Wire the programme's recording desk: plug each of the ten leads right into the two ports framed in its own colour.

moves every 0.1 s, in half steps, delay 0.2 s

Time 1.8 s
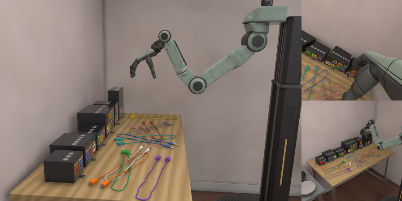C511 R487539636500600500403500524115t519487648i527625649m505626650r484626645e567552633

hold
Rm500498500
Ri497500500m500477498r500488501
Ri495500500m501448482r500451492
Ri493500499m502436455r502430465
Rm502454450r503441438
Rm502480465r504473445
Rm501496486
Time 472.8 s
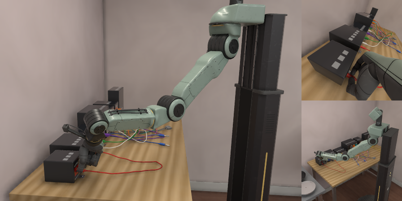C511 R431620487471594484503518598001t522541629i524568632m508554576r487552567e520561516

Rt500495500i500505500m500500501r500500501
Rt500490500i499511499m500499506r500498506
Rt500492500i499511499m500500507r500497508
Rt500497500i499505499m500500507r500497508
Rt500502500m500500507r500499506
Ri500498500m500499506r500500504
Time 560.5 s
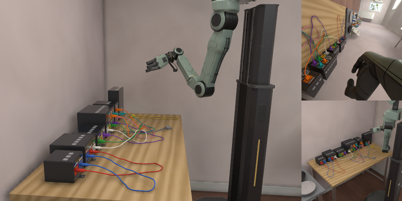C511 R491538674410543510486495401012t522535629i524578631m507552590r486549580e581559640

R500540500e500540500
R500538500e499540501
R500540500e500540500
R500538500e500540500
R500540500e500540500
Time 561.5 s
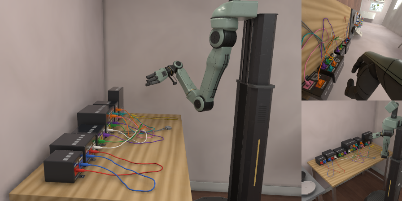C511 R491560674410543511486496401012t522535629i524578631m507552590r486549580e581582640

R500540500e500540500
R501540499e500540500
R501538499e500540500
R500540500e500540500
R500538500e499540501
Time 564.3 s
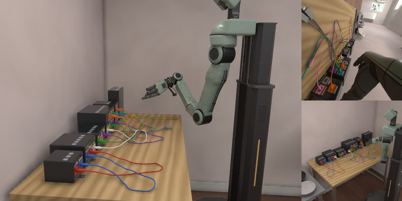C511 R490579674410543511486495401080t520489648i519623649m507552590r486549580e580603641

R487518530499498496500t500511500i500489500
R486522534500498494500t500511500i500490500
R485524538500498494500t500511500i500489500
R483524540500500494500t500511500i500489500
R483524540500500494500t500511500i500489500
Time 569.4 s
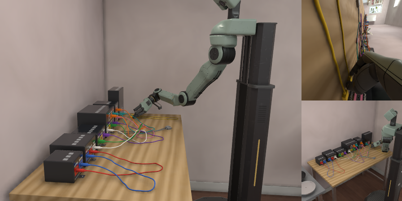C511 R470625717421562504491496400009t518536649i521575651m508552590r486549580e560581673

Rt501502500i501494499
R501502501t502507498i502490497m500500498r500500498
Rt502513496i502485495m500500496r500500496
R499502501t502514496i502484495
Rt502515496m500500496r500500496
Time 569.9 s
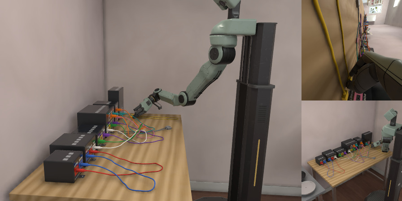C511 R470625717421562504491496400006t519537649i521572651m508552588r486549579e560581673

R499500501i503484495m500500496r500500497
R500496500m500500496r500500497
R503492500m500500496r500501497
R506486500t502510497i501489496m500500496r500501497
R508478500t501506499i500493498m500500496r500501497
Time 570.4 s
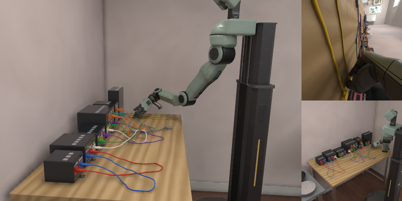C511 R470624717422562504491496400005t519538649i522571651m508552582r486549573e560581673

R507476499t502507498m500501497r500501497
R504474499r500501498
R501474499
R501478499
R500482500
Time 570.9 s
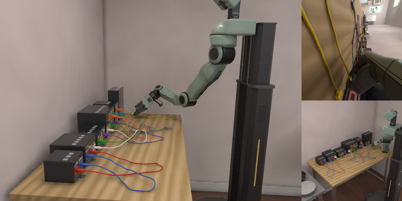C511 R472618717422562504491496400006t519537649i521572651m508553577r486551569e561582672

R500488500
R500492500
hold
hold
hold
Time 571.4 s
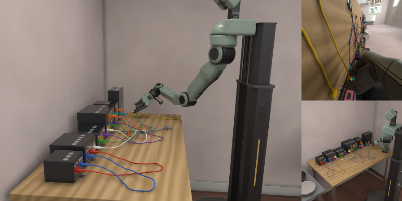C511 R472614717422562504491496400006t519537648i521572651m508553577r486551569e561582673

hold
R506482500t501509498i502491497
R513464499t501510498i502489497
R517446494500500503500m500501499r500501499
R520434491t501512497i501489497
R523420486500500506500
R524410479500500508500t501514496i502487495
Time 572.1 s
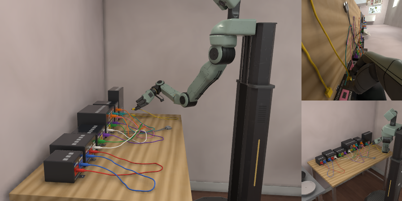C511 R474607716421561504491496400006t519537649i522571651m508554577r486551568e563583672

R523410466500498508500t502515496i503484495
R520416452499498507500t502517495i503483494
R514426438499498504500t503520494i503481493
R508434426499498504500t503522493i503479492m500500499
R507442419
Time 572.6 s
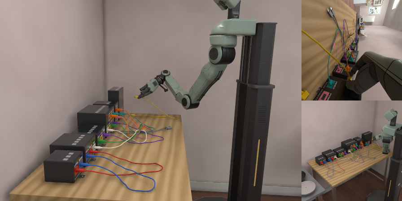C511 R481581707418556505491496400006t519538649i522571651m508554576r486552568e566587669

R505446415
R504450411499496501500t503521493
R501454408
R498462405
R497466404
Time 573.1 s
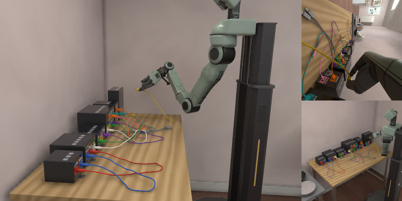C511 R483566684417555504492496400006t518538648i521571651m508554576r486552568e565591661

R496474402497496500500
R493482400
R491492398499496499500
R490498400
R488506401499498499500
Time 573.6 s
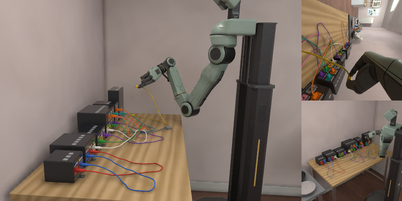C511 R482559657417556503494495400006t518538648i521571651m508554575r486552568e562595650

R487512400499498496500
R486518401
R486524404497498497500
R484530405499496496500
R483532407499496496500
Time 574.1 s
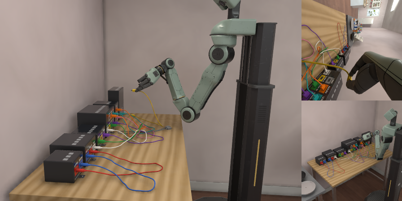C511 R479561632419558502494496400006t518538648i521571651m508554575r486552568e562599638

R481536408499498496500
R479540408500498497500
R476546411500498497500
R474550415499498496500
R473556422
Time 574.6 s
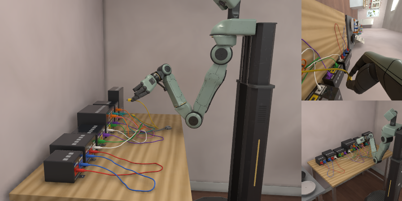C511 R474571606421561501496495400006t518538648i521571651m508554575r486552568e566603623

R469562429499498499500
R463570441
R459578453500498500500
R455586466
R452588477
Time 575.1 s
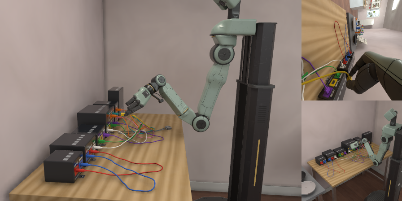C511 R466587585423564500496495400006t518538648i521571651m508554575r486552568e572605615

R452580486499498501500
R452570492
R453554496
R458538500500500500500
R467526504
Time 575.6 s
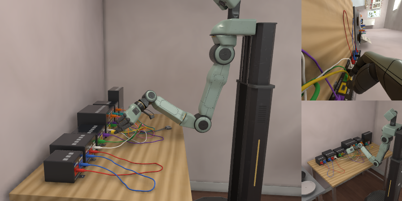C511 R454608578423564499498495400006t518538648i521571651m508554575r486552568e573605614

R477516506
R489506503t504518495i503483494
Rt503512497i502489497r500500499
Rt503510497i501491497
hold
